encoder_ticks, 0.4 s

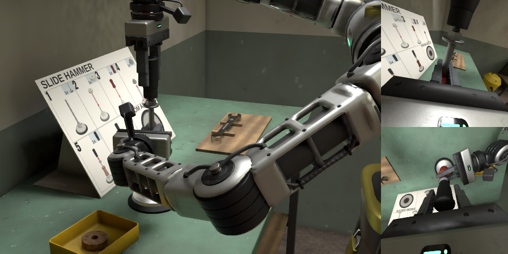R joints 107 7 -94 65 -74 95 -115, 500 -5 288, 1 0 -100, 12 99 0, 47. L joints 55 32 -74 77 -19 43 -103, 500 -22 167, 8 -100 -2, -100 -8 0, 12. Torso joints 473. Base. Camera 176 963 546, 22 -91 -34, -97 -24 -1
3267,2128,979,2793,1206,3132,743,47,2672,2414,1209,2925,1834,2539,870,12,473,0,0,2048

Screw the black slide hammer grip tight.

3260,2128,988,2788,1199,3138,628,47,2668,2411,1202,2914,1828,2540,866,0,472,0,0,2048
